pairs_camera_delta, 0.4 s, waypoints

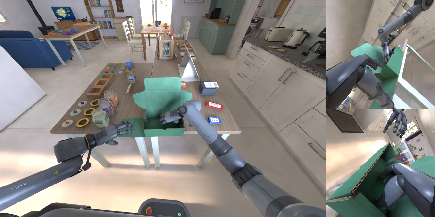R 38 99 720, -6 47 88, -100 2 -8, 60, tips 16 5 124, 27 82 125, 6 81 124, -16 81 121. L -207 145 571, 34 28 90, -72 69 6, 96, tips 17 12 122, 29 -104 124, 6 -107 125, -18 -106 121. Base. Head 4 45. Camera 1421, 0 -70 -71

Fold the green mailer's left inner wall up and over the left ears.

R: position x=+2 y=+10 z=+12 rotation rx=-0.8 ry=+0.1 rz=+0.2 grip=-15 thumb thumb_x=+5 thumb_y=+6 thumb_z=+0 index index_x=+0 index_y=+2 index_z=+0 middle middle_x=+0 middle_y=+0 middle_z=+0 ring ring_x=+0 ring_y=+0 ring_z=+0 | L: position x=-64 y=+70 z=+42 rotation rx=+10.1 ry=+10.7 rz=-7.2 thumb thumb_x=+0 thumb_y=+0 thumb_z=+0 index index_x=+0 index_y=-2 index_z=+0 middle middle_x=+0 middle_y=+0 middle_z=+0 ring ring_x=+0 ring_y=+0 ring_z=+0 | base forward=+0 left=+0 turn_left=+0.0 | head pan=-0.1 tilt=+0.1
